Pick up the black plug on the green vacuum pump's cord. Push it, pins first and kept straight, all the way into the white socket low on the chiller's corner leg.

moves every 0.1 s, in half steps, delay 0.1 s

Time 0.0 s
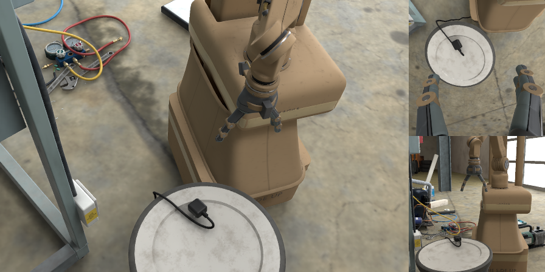C552 R538666382500600500595500531106t500437622i510562623m490562623e551582426

hold
R499506499
R499518499e500518500
R500534500e501536501
R501546499e500544500
R500550497e498544496
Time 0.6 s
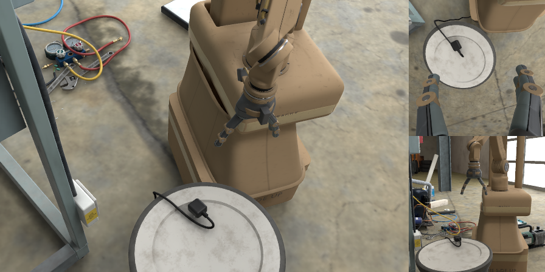C552 R538671382500600500595500531106t500437622i510562623m490562623e551586426

R499550499e498542496
R500542500e500540500
R500538500e501540501
R499536499e500540503
R499524499e502536507
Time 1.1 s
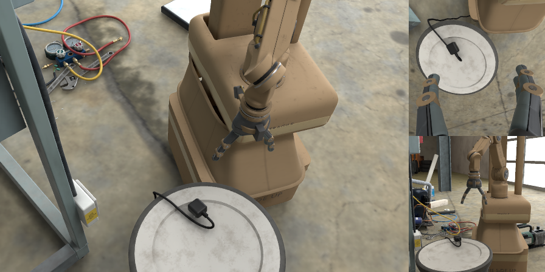C552 R538683382500600500595500531106t500437622i510562623m490562623e550598425

hold
hold
hold
hold
R500502500
R497504500501502499500t500501500i500499500m500499500
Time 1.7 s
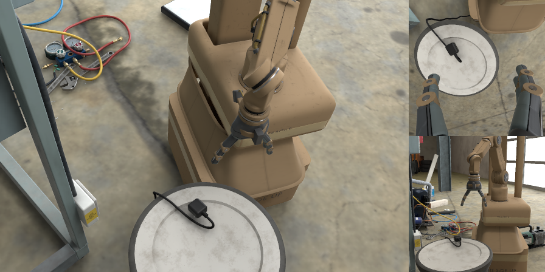C552 R538685382500600500595500531106t500437622i510562623m490562623e551602426

R489512500503508497500t500506502i500496501m500496501
R477520498504520496500t500504500i500497500m500497500
R466528499505538491500t500506502i500496502m500496502
R459534500505554486500t500498499i500501499m500501499
R460536502504564484500t500501500i500499500m500499500
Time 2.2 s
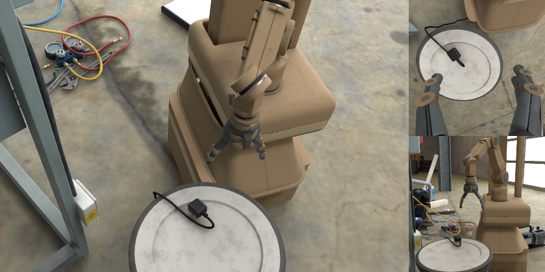C552 R534689382504600502599496516103t500441623i510559624m490559624e547604423

R463534502504570484500t500507501i500495501m500495501
R465532500502570483500t500502499i500499499m500499499
R467532500502570483500t500502499i500497499m500497499
R467532500503570481500t500500499
R470532500505568480500t500502499i500497499m500497499
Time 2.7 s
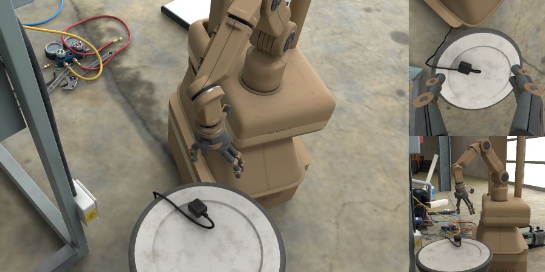C552 R524698382521598497586480454097t500445623i510556624m490556624e536610418

R472532501505568480500t500503500i500496500m500496500
R473532500506568481500i500495500m500495500
R476530500506568481500t500503500i500495500m500495500
R479530500506568479500i500495500m500495500
R482530499507568477500t500503500i500495500m500495500
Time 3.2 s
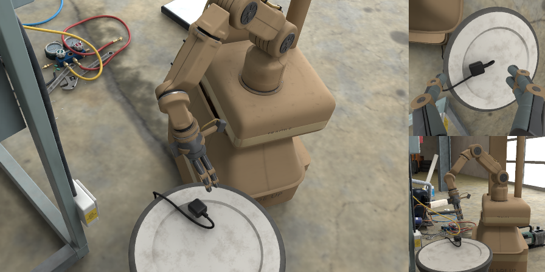C552 R517707382534593483535471411087t500448623i510550623m490550623e525617418

R483528498509566476500i500495500m500495500
R483528498509566476500t500503500i500496500m500496500
R486528498509566476500t500503499i500495500m500495500
R491526498510566474500t500504499
R494526497510564471500t500504500i500495500m500495500
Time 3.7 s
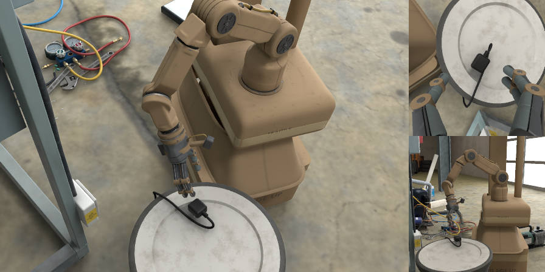C552 R512715382539586466469478408077t500452623i510543623m490543623e517624420

R496524496512558473500t500504500i500497500m500497500
R498522496510548477500t500504500i500496500m500496500
R501518496506530484500t500504500i500497500m500497500
R501514496504516490500t500504500
R500508497t500504500
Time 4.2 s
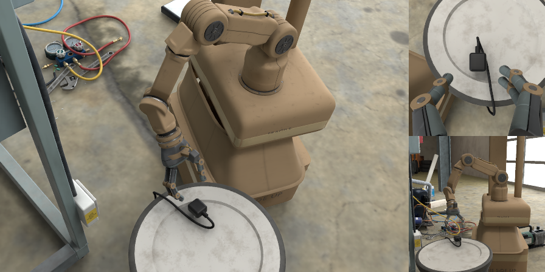C552 R512721381539580455426498432066t500458622i510538623m490538623e513630421

Rt500501500i500498500m500498500
Rt500506500i500494500m500494500
Rt500502500i500499500m500499500
R503502497t500501500i500501500m500501500
R507510493
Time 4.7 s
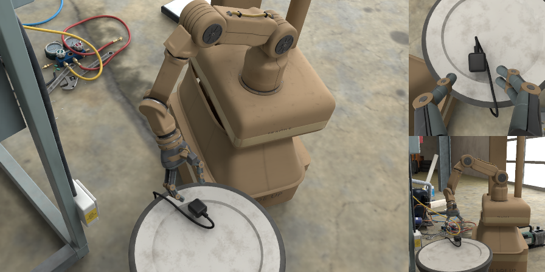C552 R512722380539580454425500434056t500463622i510534623m490534623e512631420

R511522488t500501500i500499500m500499500
R515534481i500499500m500499500
R517538478t500504500i500497500m500497500
R518534481t500505500i500496500m500496500
R514524485t500501500i500499500m500499500
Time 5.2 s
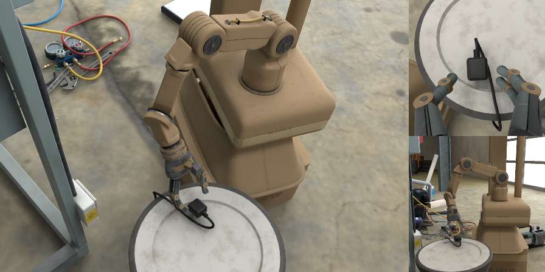C552 R515728376540580455425500434056t500464622i510535623m490535623e512636416

R508516491t500502500i500499500m500499500
R504508496t500511498i500492499m500492499
Rt500501500i500499500m500499500
Rt500508499i500493499m500493499
Rt500500501i500499501m500499501
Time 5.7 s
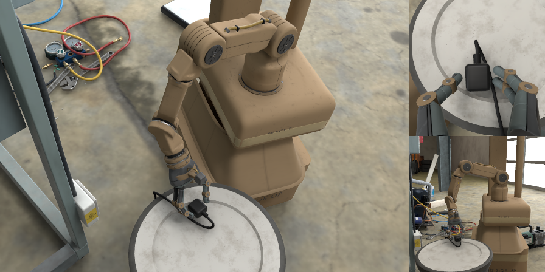C552 R517732374539580454425500434042t500472621i510529623m490529623e513639414

Rt500504500i500495500m500495500
Rt500504501i500496501m500496501
Ri500495500m500495500
Rt500505500i500495500m500495500
Rt500501500i500499500m500499500
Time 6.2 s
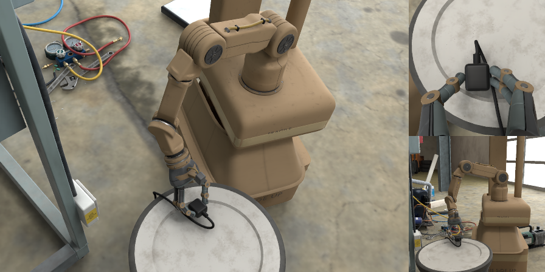C552 R517732374539580454425500434034t500476623i510524623m490524623e513639414

Rt500509497i500494498m500494498
Rt500518493i500487496m500487496
Rt500526488i500480493m500480493
Rt500524490i500481494m500481494
Rt500524490i500480494m500480494
hold
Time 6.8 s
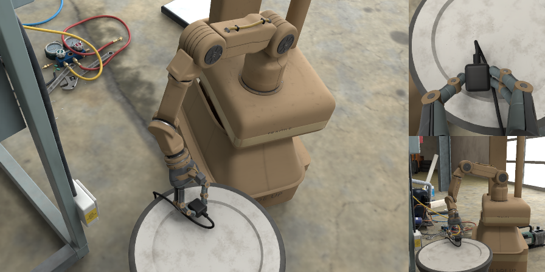C552 R517732374539580454425500434030t500479621i510523623m490523623e513639414

hold
R497492500502494507500
R494484500504488517500
R486472503506480529500
R478464507507474539500
R468466511509468546500
R458472516511466550500
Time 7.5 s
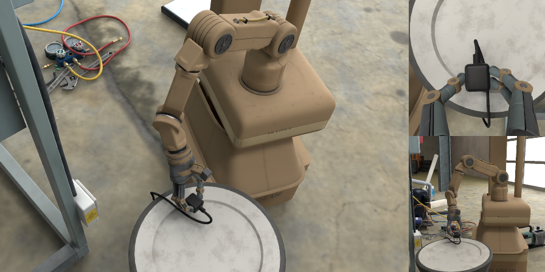C552 R514727375528588462436488424030t500479621i510523623m490523623e517630414

R449480521511466553500
R443488524511466553500
R439496525511466553500
R436502525511468553500
R435508527509466555500
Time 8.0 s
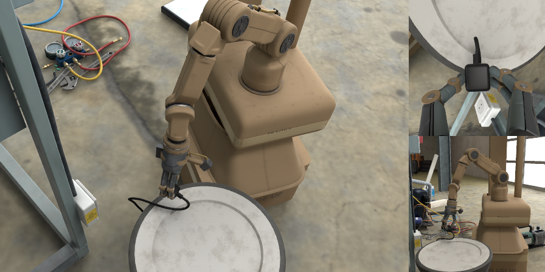C552 R499722381492596475474473407030t500479621i510523623m490523623e523622415

R433512528509464555500
R432520530505462554500
R435526530504460552500
R440530527502458551500
R445534528499458551500
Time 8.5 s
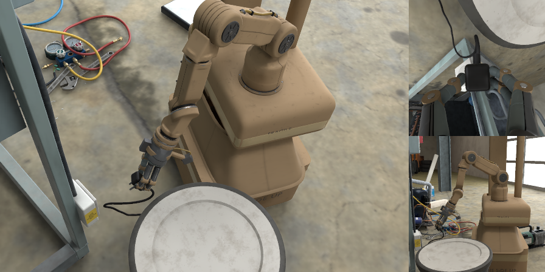C552 R480725388455584470520477405030t500479621i510523623m490523623e518627416

R453538528495458550500
R462540527494460548500
R470538527492466547500
R478534524492472541500
R485524516494480530500
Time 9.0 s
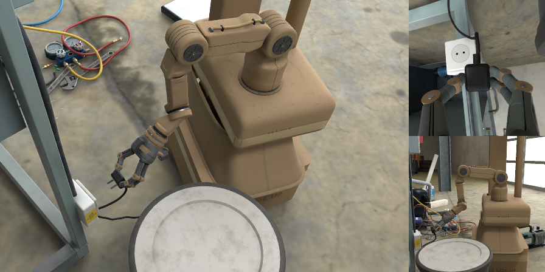C552 R467734394438557446561492421030t500479621i510523623m490523623e504649425

R493514510497488521500
R497506506
R499502501
hold
hold
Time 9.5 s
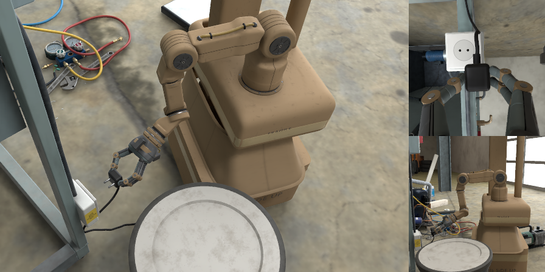C552 R465738397436545438569500428030t500479621i510523623m490523623e501659432

R496508502
R489520503
R480532507
R475540507
R471542506500498500500
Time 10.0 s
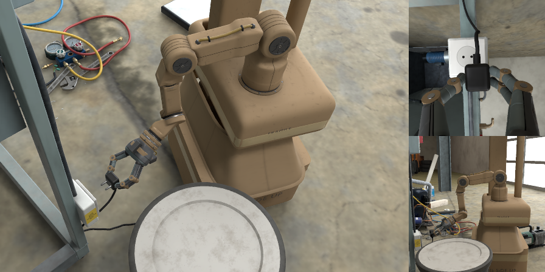C552 R462743398436545438569500428030t500479621i510523623m490523623e501663433

R470540503
R473530500
R479520494
R486510492
R490502493
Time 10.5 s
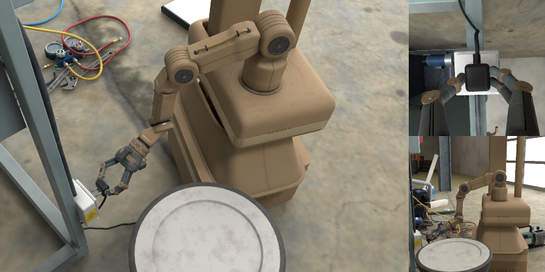C552 R455751398436545437570500429030t500479621i510523623m490523623e503674436

hold
R499500499
R500500500499500501500
hold
hold
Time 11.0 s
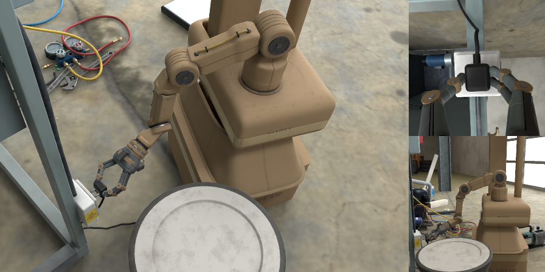C552 R454752397436545437570500429030t500479621i510523623m490523623e504675436

R497500497
R496498496
R494498492t500523491m500480492
R493500490
R491500492
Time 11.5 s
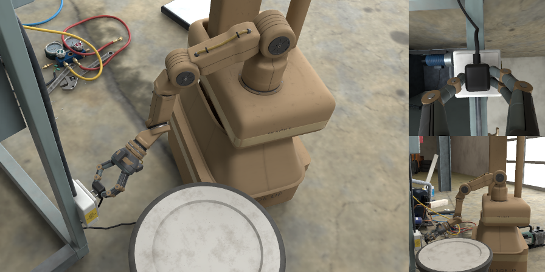C552 R453751396436545437570500429030t500479621i510523623m490523623e504675435

R491500492
R491500492
R493500490
R491500489
R488498489
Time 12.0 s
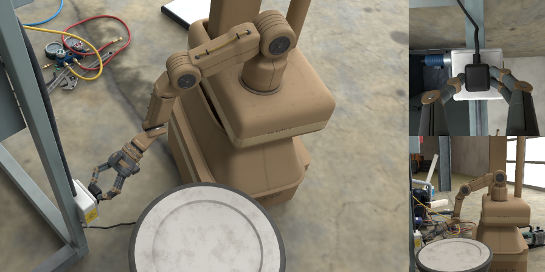C552 R451752394436545437570500429030t500478621i510523623m490523623e505676434

R488498489
R490500488
R491500489
R491498492
R490500491
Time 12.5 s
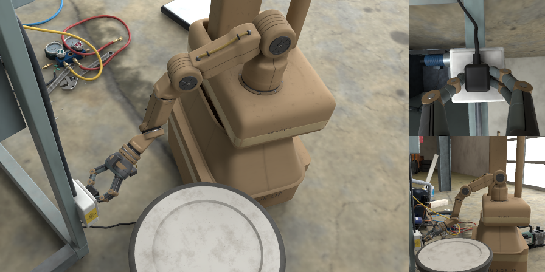C552 R449752392436545437570500429030t500478621i510523623m490523622e505677433

hold
R491498489t500524490i500481494m500481494
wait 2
R494498495
R499498499
R501500499
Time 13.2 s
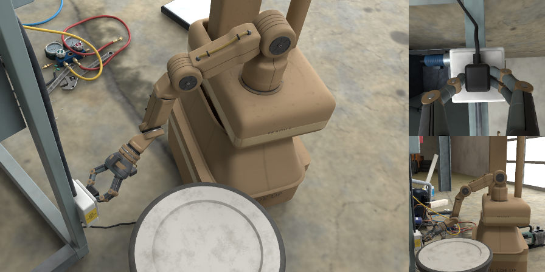C552 R449751393436545437570500429030t500479621i510523622m490523622e505677434

R501500499
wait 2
Rt500512496i500490498m500490498
R500500500500498500500t500499500i500499500m500499500
Ri500501500m500501500
Rt500499500i500502500m500502500
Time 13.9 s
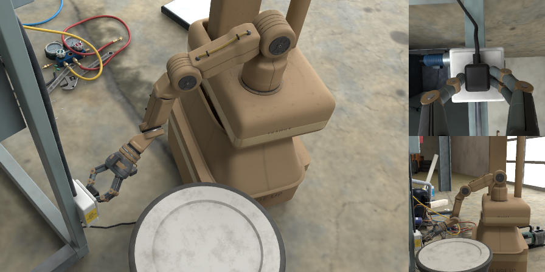C552 R449751393437545437571500429032t500477622i510524623m490524623e505677434

Rt500499500i500502500m500502500
R501500499t500498500i500502500m500502500
Rt500496500i500503500m500503500
Rt500496500
R500500500
Rt500498500
R504498504t500495500i500504500m500504500
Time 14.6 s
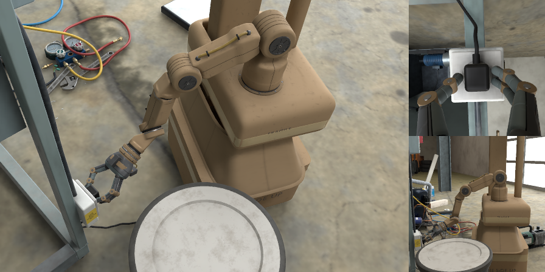C552 R449751393437544437571500429041t500472622i510528623m490528623e505677434

R513494512
R525486526t500494500i500505500m500505500
R540478536i500505500m500505500
R544472543t500495500i500505500m500505500
R544466543t500496500i500505500m500505500
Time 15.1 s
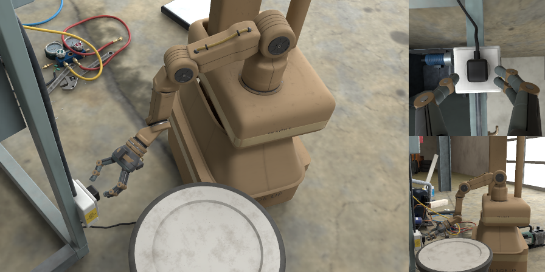C552 R455749398436545437570500429052t500466622i510533623m490533623e502672436

R538468535t500496500i500504500m500504500
R529476524t500495500i500505500m500505500
R516486515
R506494505
hold
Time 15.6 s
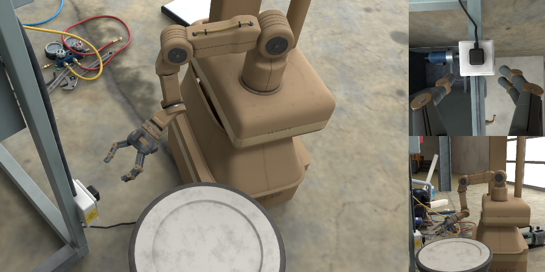C552 R464742407436545437570500429064t500460622i510539623m490539623e500663442

hold
hold
hold
hold
hold
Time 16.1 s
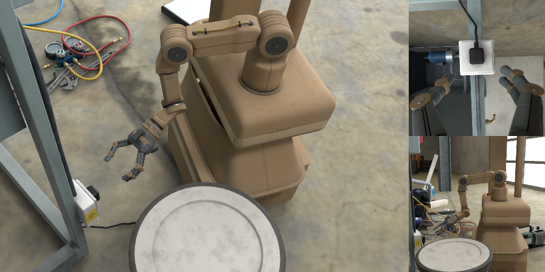C552 R464741407436544437571500429066t500459622i510540623m490540623e500663442

hold
hold
hold
hold
hold
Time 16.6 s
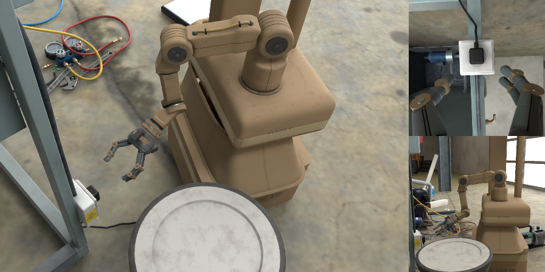C552 R464741407437544437571500429066t500459622i510540623m490540623e500663442

done
